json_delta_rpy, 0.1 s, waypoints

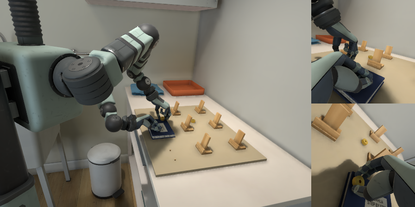R 518 -190 46, 1 0 -100, 42 -91 0, 15, tips 10 25 104, 21 51 105, 4 55 105, -9 36 47. L 398 -243 57, 34 -82 -46, -94 -25 -23, 0, tips 11 -33 104, 18 -40 105, 3 -41 105, -10 -41 101. Base. Camera -233 -599 472, 79 48 -38, 53 -85 4

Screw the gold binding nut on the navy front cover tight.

{"right": {"position": {"x": -0.7, "y": -1.9, "z": -0.8}, "rotation": {"roll": -0.2, "pitch": 0.6, "yaw": 0.3}, "grip": 0.02, "thumb": {"thumb_x": 7.0, "thumb_y": 17.0, "thumb_z": -6.0}, "index": {"index_x": -3.0, "index_y": -8.0, "index_z": -3.0}, "middle": {"middle_x": 0.0, "middle_y": -10.0, "middle_z": -4.0}, "ring": {"ring_x": 0.0, "ring_y": 0.0, "ring_z": -0.1}}, "left": {"position": {"x": -0.9, "y": -0.7, "z": -6.3}, "rotation": {"roll": 0.7, "pitch": -0.1, "yaw": -0.4}, "thumb": {"thumb_x": 1.0, "thumb_y": -3.9, "thumb_z": -1.0}, "index": {"index_x": -0.2, "index_y": -1.9, "index_z": -0.1}, "middle": {"middle_x": 0.2, "middle_y": 1.2, "middle_z": -0.1}, "ring": {"ring_x": -0.8, "ring_y": -1.8, "ring_z": 1.0}}, "base": {"forward": 0.3, "left": 0.1, "turn_left": 0.0}}
